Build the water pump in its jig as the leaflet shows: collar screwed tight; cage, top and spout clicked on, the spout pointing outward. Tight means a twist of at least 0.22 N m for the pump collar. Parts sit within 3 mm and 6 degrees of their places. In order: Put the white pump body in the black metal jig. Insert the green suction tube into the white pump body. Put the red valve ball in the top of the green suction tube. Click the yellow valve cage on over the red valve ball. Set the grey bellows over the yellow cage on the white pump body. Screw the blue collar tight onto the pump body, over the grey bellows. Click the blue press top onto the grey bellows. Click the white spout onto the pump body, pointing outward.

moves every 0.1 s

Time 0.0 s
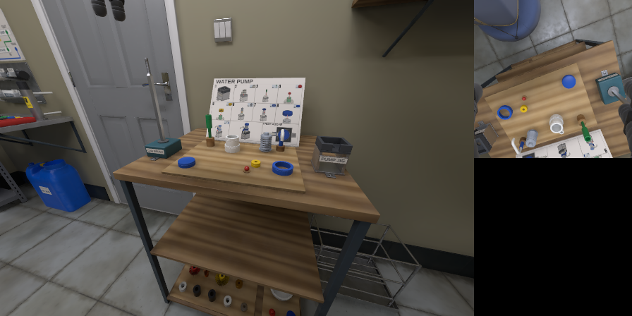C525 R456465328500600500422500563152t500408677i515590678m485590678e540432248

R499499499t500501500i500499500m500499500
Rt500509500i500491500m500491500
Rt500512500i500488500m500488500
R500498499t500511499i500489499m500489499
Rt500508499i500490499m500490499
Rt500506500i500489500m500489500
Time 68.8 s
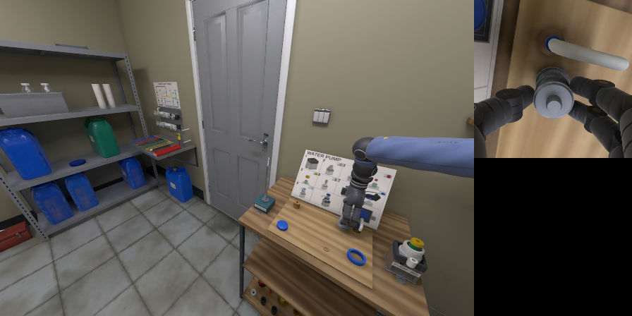C525 R626641384499600498454497411037t500468676i515527678m485527678e644523283

Rt500506499i500497499m500495499
Rt500511497i500494498m500492498
Rt500508498i500495499m500494499
Rt500508498i500494499m500493498
R498491499t500508498
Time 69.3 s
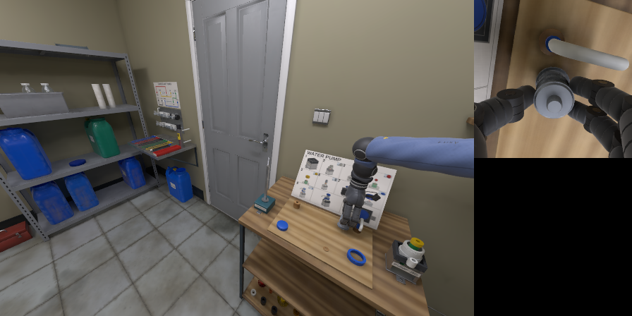C525 R626641384499600498454497411034t500470676i515527678m485526678e644523283

R499481499t500509498
R499467499501497499500m500492498e495478496
R499457497502492497500i500493498e489460493
R500450490503487494500e489450486
R503447482503482490500t500509497
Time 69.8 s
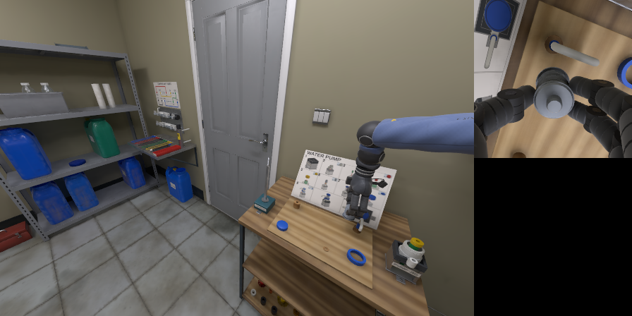C525 R627622382505600501467503406034t500470676i515527678m485526678e641507278

R506450473504478487500t500510497
R509456464503475485500
R511464457500474487500i500492498m500491498
R513471452497474490500t500511497
R515479449495475494500
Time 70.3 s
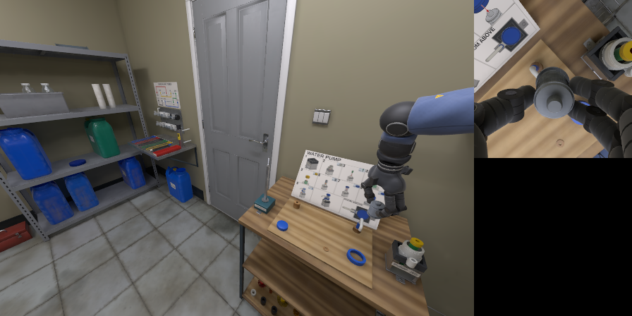C525 R633603361524597511514507401034t500470676i515527678m485526678e643484257

R515485448494476497500e522490451
R516490447494478498500i500491497
R515494448494481498500
R511497458495486498500
R507501470497491499500
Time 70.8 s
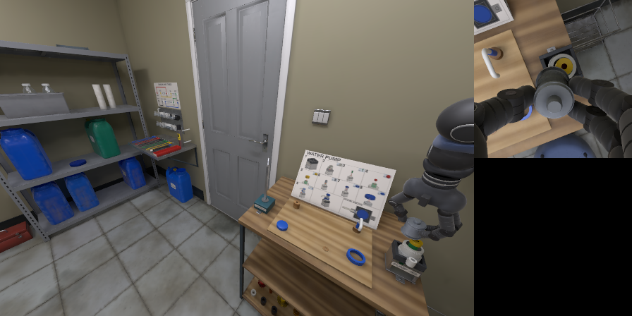C525 R641599337524596511547499411034t500470676i515527678m485526678e653480233

R504502484498496500500
hold
R499499499499500500500
hold
hold
hold
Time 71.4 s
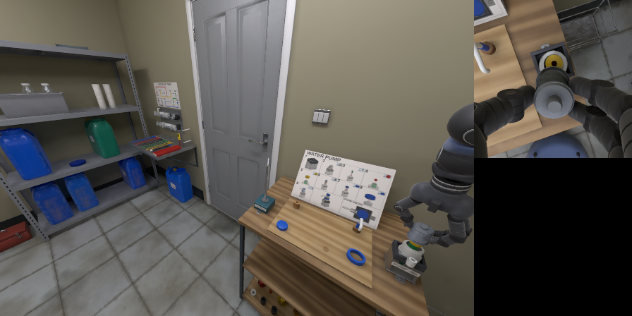C525 R642600334524597510549497413034t500470676i515527678m485526678e655480228

R506502503
R512507506499500501500e504507504
R513510507e504508505
R509509505
R504506503
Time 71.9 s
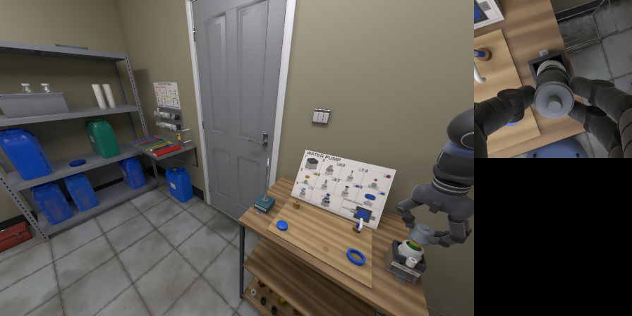C525 R647604336522597509549497413034t500470676i515527678m485526678e655482230

R500504501
R500502501
R501500501
R502499502500500501500
R502499502499500502500
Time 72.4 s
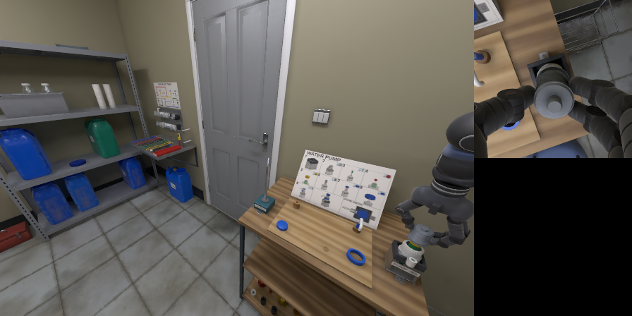C525 R648606337522597509549497413034t500470676i515527678m485526678e656484231

R504499503497500506500
R505500503495500510500
R505501503494500510500
R504502503495500508500
R501505502497500505500
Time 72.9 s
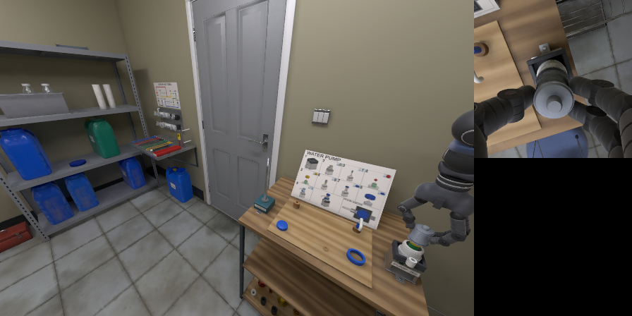C525 R651607338508600502549497413034t500470676i515527678m485526678e658487233

R500507500498500503500
R499506500
R499503500
hold
hold
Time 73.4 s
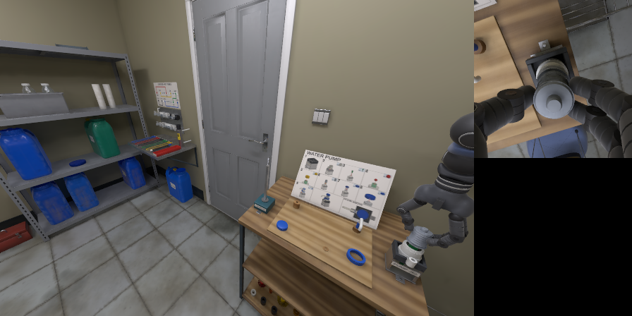C525 R651609338505600500549497413034t500470676i515527678m485526678e658489235

hold
hold
R496502498505500493500
R494504496509500487500
R493504496508500489500e501496491
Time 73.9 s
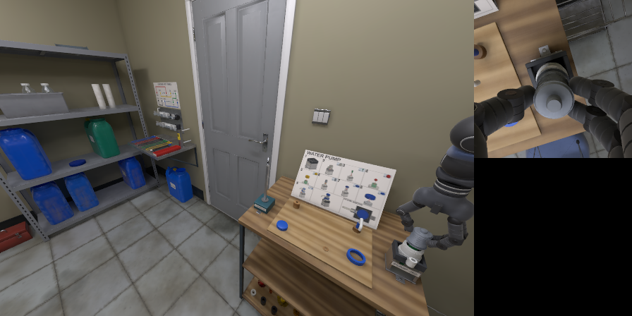C525 R650611338514599506549498413034t500470676i515527678m485526678e659489232

R494503497505500493500
R496502499
R497501499
R497499499499500501500
R497499499499500502500
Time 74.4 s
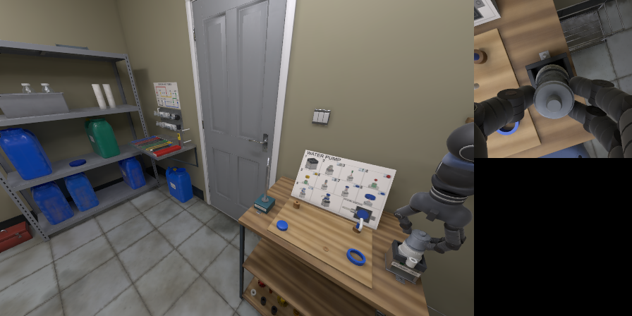C525 R649612337520598510549499413034t500470676i515527678m485526678e659488231

R500499501497500505500
R503500502496500508500
R504501503495500508500
R504502503496500508500
R503502502496500506500
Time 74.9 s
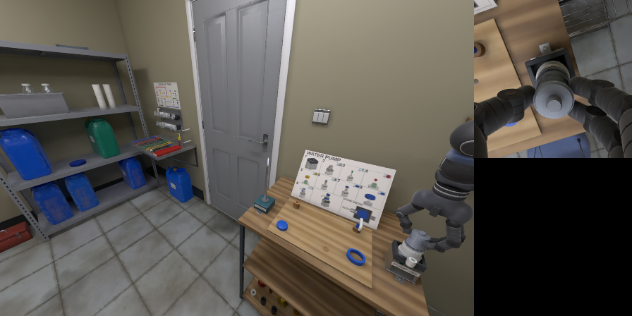C525 R650613338508600503549499413034t500470676i515527678m485526678e660491233

R503501501497500504500
R500499501499500502500
hold
hold
R499499500i500492498m500490497
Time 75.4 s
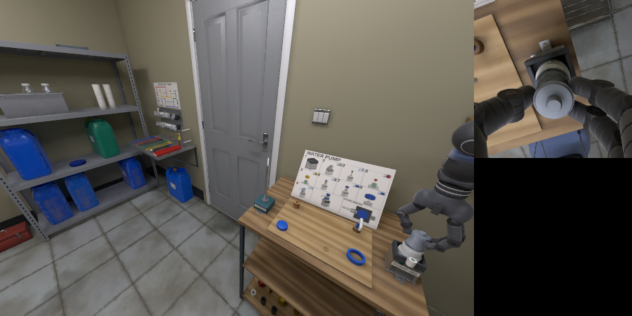C525 R651614338504600501549499413034t500470676i515527678m485526678e660492234

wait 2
Rt500506498i500496499m500495498
R499498500t500500501i500499500m500500501
Rt500498500i500501500m500502500
Rt500497500i500503500m500503500
Rt500497500i500504500m500504500
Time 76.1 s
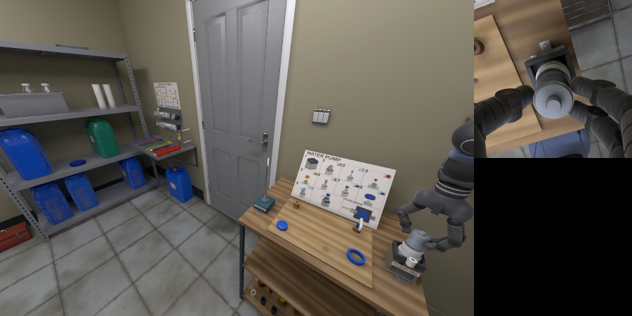C525 R652614338504600501549499413039t500467677i515529678m485529679e660492234

R498497499t500493500i500508500m500510500
R498489499t500486500i500515500m500516500
R498478500t500489500
R497464500501498499500t500493500m500508499
R493458500503496498500e492480488
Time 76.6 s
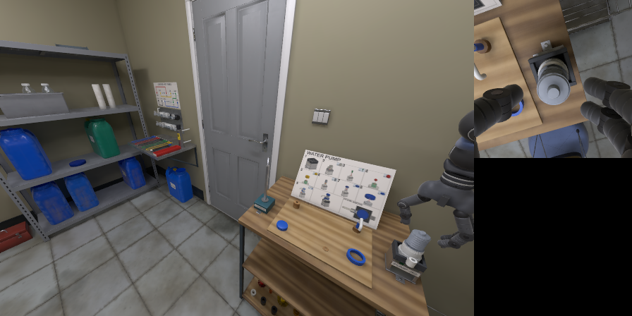C525 R651603338504600502551500414067t500454677i515544678m485544678e658488232

R476468501509492496500e498484477
R458486502517488492500e506494470
R450507502522485488500
R450523502524484486500
R455536503521483486500
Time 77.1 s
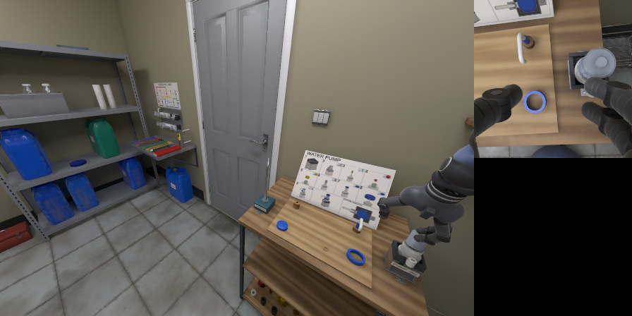C525 R631604341518591536571513431068t500454677i515544678m485545678e661485221

R460544503516482487500e512525510
R466548503508483489500e507524524
R471549502502485491500e504525533
R476549502498487493500e503527535
R480548501497489494500e502528533
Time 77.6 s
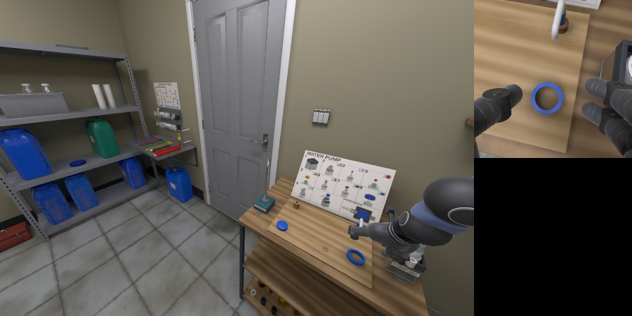C525 R616629342522585548589504454068t500454677i515544678m485545678e663496235

R485539501498492496500e502525525
R490527500499495497500e503520517
R495514499e504513507
Re503507501
R498499500
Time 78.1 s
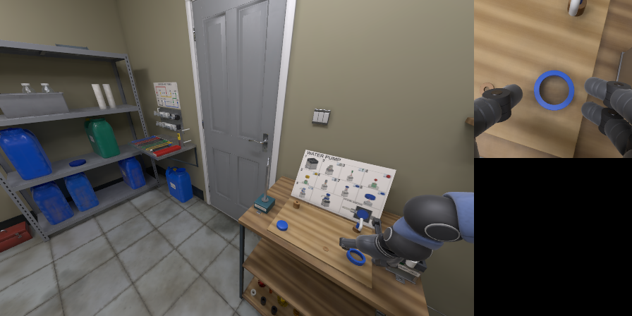C525 R613639342522585549591500459068t500454677i515544678m485545678e662503244

R498498500500499500500
hold
R499499500
R499499501499500501500
R500500503492500503500
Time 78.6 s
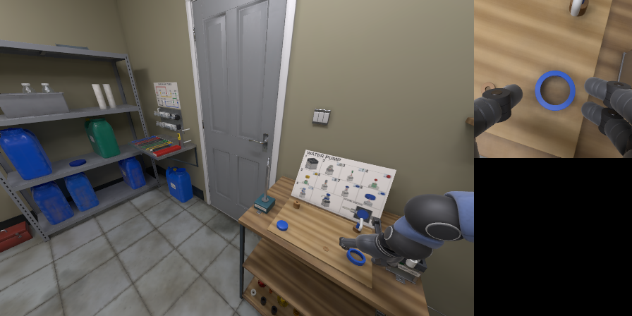C525 R613640343520586547592500460068t500454677i515544678m485545678e663503243

R502501506484500507500
R503502509476500510500e499511514
R503505510473500512500e497518524
R504511510474501511500e491519534
R503517510478501509500e486516538
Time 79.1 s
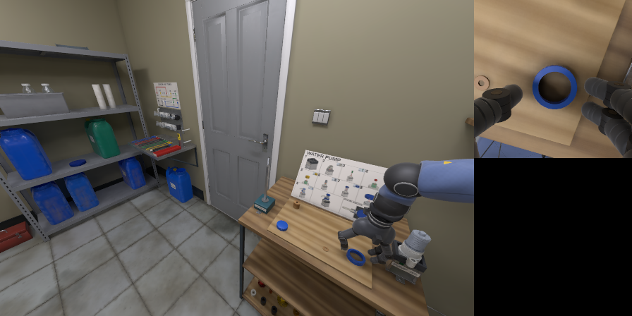C525 R615644346503600508591500459068t500454677i515544678m485545678e660508253

R501519506487500506500
R500517502495500502500
R499510498
hold
hold
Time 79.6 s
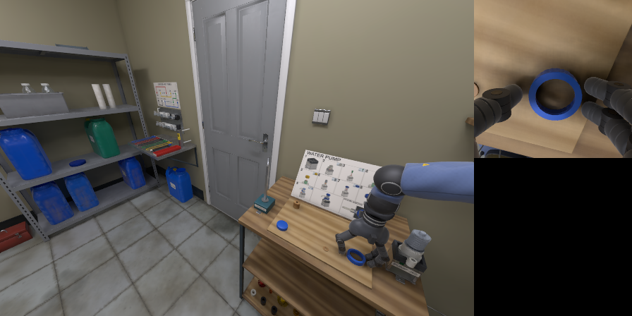C525 R615650347500600500591500459068t500454677i515544678m485545678e657513260

hold
Rt500504500i500496500m500496500
Rt500505500i500495500m500495500
R499499500t500505500m500495500
Rt500505500i500495500m500495500
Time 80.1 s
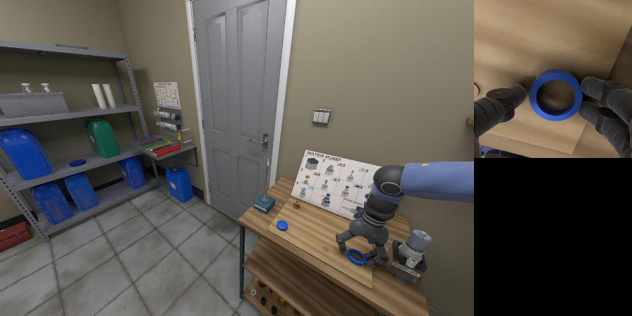C525 R615650347500600500591500459059t500459677i515540678m485540678e657512260

Rt500505500i500495500m500495500
Rt500505500i500495500m500495500
Rt500501500i500495500m500495500
Rt500505499i500497500m500497500
Rt500512497i500493498m500493498
Rt500517496i500490498m500490498
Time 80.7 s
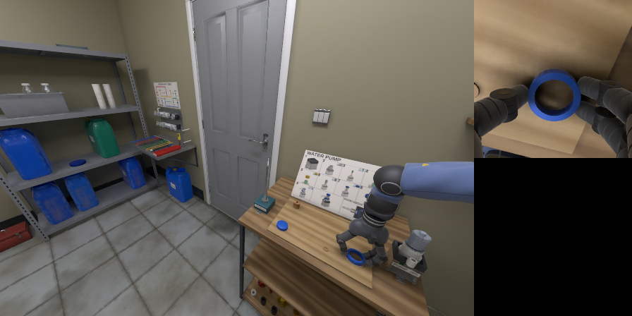C525 R615650347500600500591500459051t500463677i515536678m485537678e657512260

R499497500
R499489500500499500500t500516496i500488497m500488497
R499479500
R500466500500497500500
R500456499500495500500
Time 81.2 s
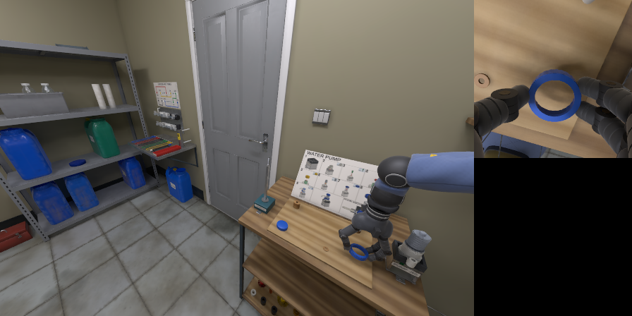C525 R615640347500600501593501462050t500463676i515536678m485536678e657508258

R503448499500493500500e493469486
R505447498499492500500
R508445498499491500500
R511448497499490500500
R517449496500490500500
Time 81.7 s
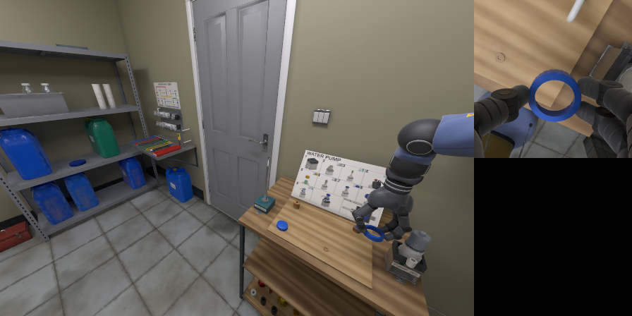C525 R620613346499600501597501478050t500463676i515536678m485536678e654492248

R521452495500490500500e493474479
R528455493499490500500
R533460492499490499500
R540469491500490499500
R545479489500491500500
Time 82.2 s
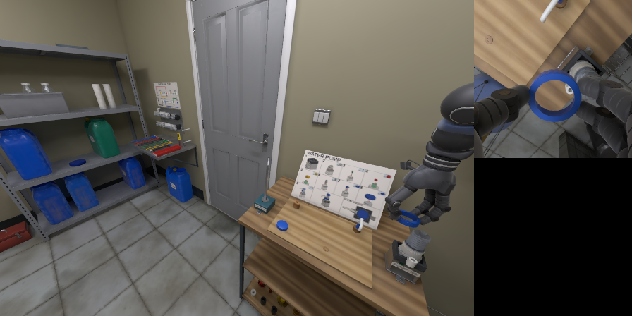C525 R638593342499600501600501496050t500463676i515536678m485536678e652480236

R544493489499493500500
R538505491499494499500
R522515495500496499500
R508518498500498499500
R500513499
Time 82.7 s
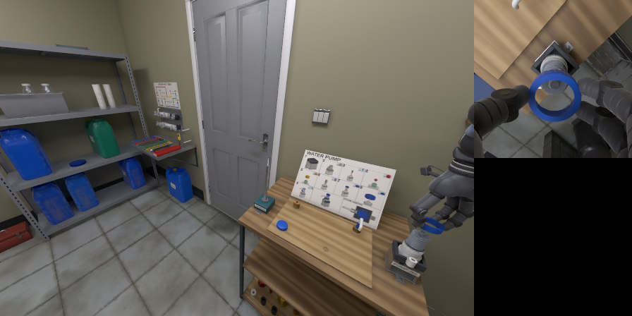C525 R651599338499600500600501503050t500463676i515536678m485536678e655482231

hold
hold
hold
hold
R499505500501500499500
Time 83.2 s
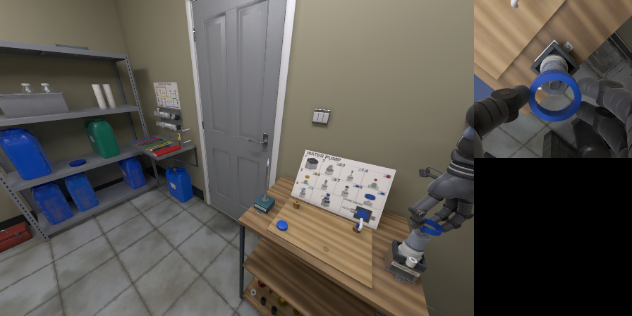C525 R651599339500600500600500503050t500463676i515536678m485536678e655483232

R499512501e505507501
R499517500501500500500e505509503
R498516500
R498513500
R498508500
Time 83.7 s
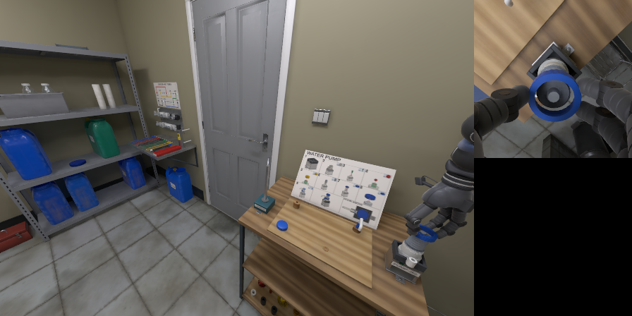C525 R651607339500600501600500503050t500463676i515536678m485536678e657486233

R498504499
hold
hold
hold
R498506501
R498513500
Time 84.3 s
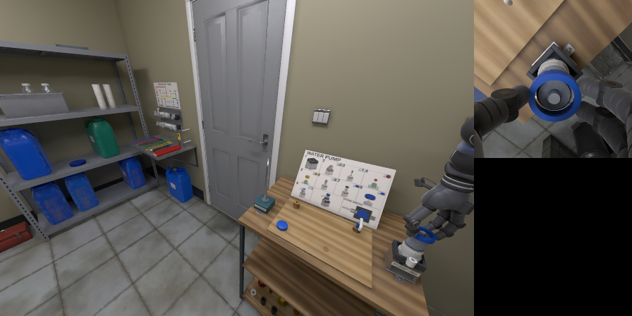C525 R651609339500600501600500503050t500463676i515536678m485536678e658488233

R499519500
R499519500
R498519499
R498515499
R498510500
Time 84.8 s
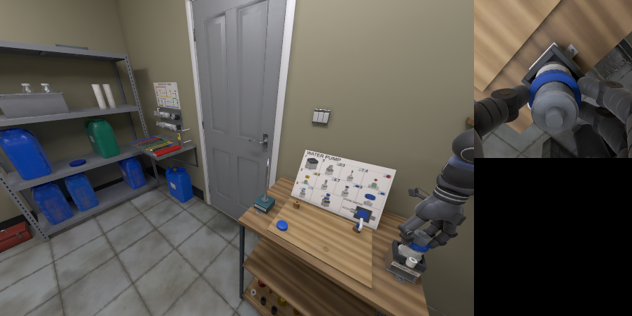C525 R651619338500600501600500503050t500463676i515536678m485536678e660493235

R498506500
R499502500
hold
hold
R498499500500516500500
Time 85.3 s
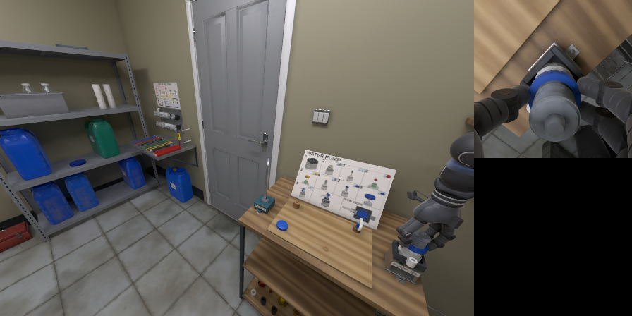C525 R651621339500600501600500503050t500463676i515535677m485536678e661494236

R498499500500533500500
R499499500500544500500
R499499499500548500500
R499499499500550500500
R498499500500551500500
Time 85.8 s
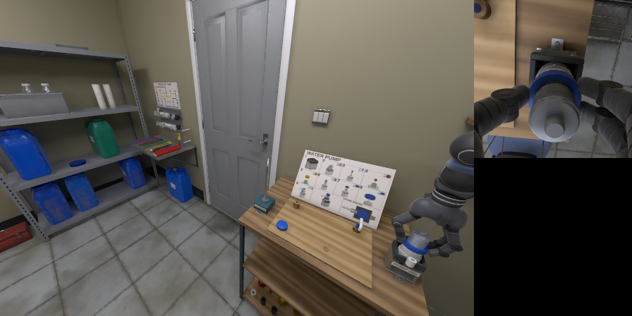C525 R651622338501600501575500434050t500464676i515535677m485537678e665501234

R498499500500552500500
R499499500500551500500
R499499499500551500500e505514503
R498499500500552500500
R498499500499552500500
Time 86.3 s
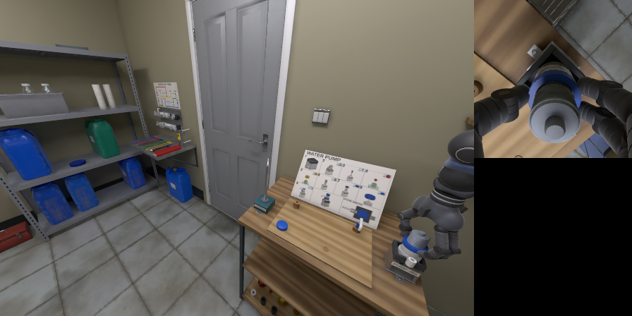C525 R651622338501600500492500400050t500464676i515535677m485537678e668508235

R498499500499551500500e504513503
R498499500500551500500
R498499500500551500500
R498500500500551500500e504513502
R498500500500552500500
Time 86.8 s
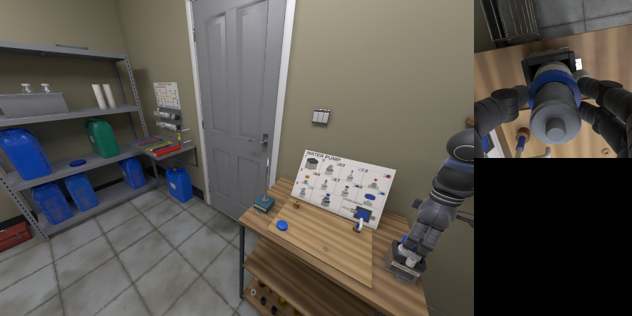C525 R651622338501600499415500447050t500463676i515535677m485536678e670514235

R498499500500552501500
R498500500500550501500e503508500
R498500500500548501500e501502500
R497499501500546500500
R498499501500546500500e499498501
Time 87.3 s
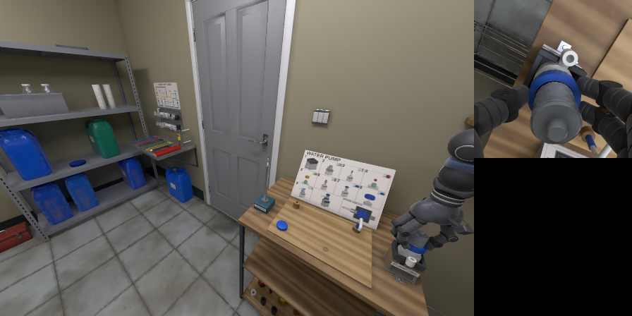C525 R651622338500600499406500533050t500463676i515535677m485536678e671517235

R498500501500545501500e498495500
R498499500500546501500
R498499500501548501500i500490498
R498499501501548500500e506513496
R498499501500547500500e503505497
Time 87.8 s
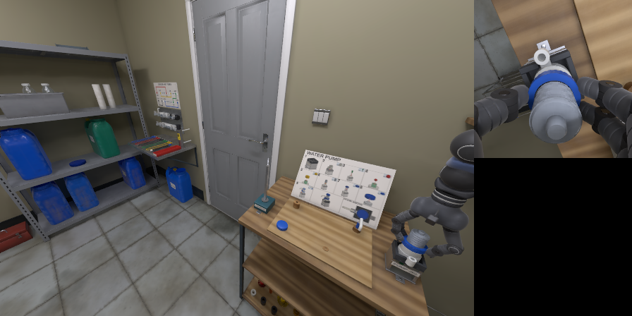C525 R652622338499600500462500593050t500463676i515535677m485536678e672518234

R498498501500546500500e499495499
R498499500501546500500e500498498
R498499500501548500500
R499499500501547501500e500498498
R499499500500542501500e491476501
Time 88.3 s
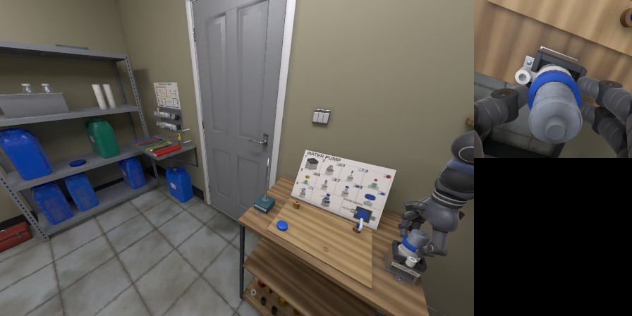C525 R651622338499600501545500590050t500463676i515535677m485536678e672517233

R498498500500530500500e489472502
R498498500500514500500
R499499499
hold
hold
